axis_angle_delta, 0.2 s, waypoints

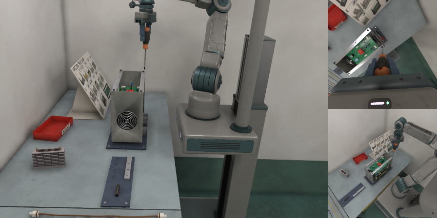R 337 -183 415, 0 0 -100, -57 -82 0, 33. Base. Camera 320 1250 639, -6 -92 -38, -100 4 6

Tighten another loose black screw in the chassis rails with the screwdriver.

position: 0.1 -0.1 0.0; rotation: 0.00 0.00 1.00 24.0; gripper: 2.3
base: 0.0 0.0 0.0
